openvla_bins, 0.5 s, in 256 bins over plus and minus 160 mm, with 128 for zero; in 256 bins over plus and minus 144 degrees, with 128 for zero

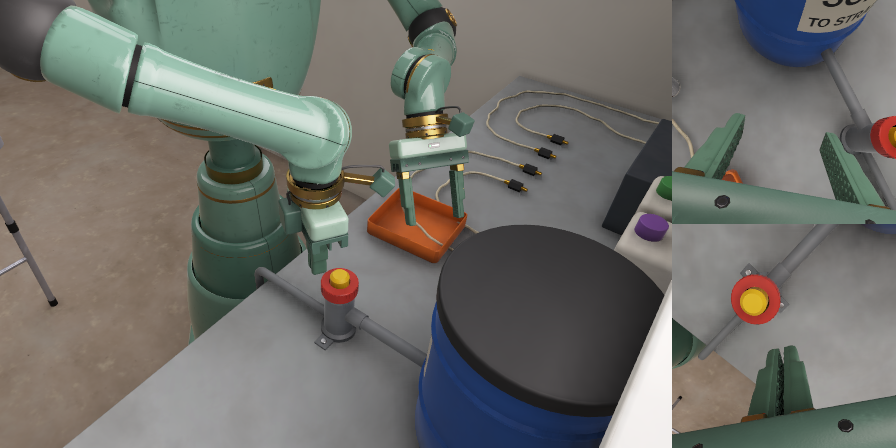R -26 53 722, -1 75 66, 34 63 -70, 3. L 155 -16 818, 13 98 15, -96 16 -21, 70. Base. Camera 714, 1 -75 -66

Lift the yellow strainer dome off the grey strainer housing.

149 138 171 128 125 126 111 150 119 137 128 126 126 162 128 128 128
